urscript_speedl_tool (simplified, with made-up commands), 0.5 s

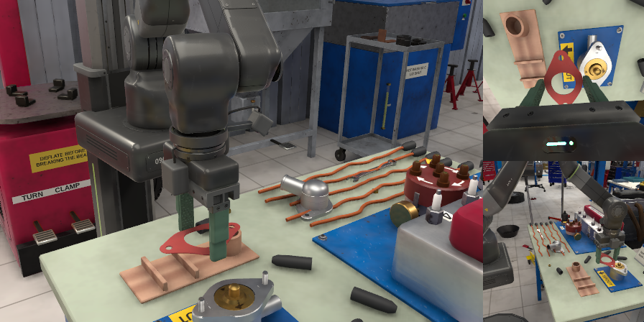R -50 346 560, 0 100 1, 56 1 -83, 72. Camera 465, 0 39 92, 100 -1 0

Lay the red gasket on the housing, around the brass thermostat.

speedl(in_tool([0.006, 0.135, 0.033, 0.00, 0.00, 0.00]), a=5)
rq_move(89)
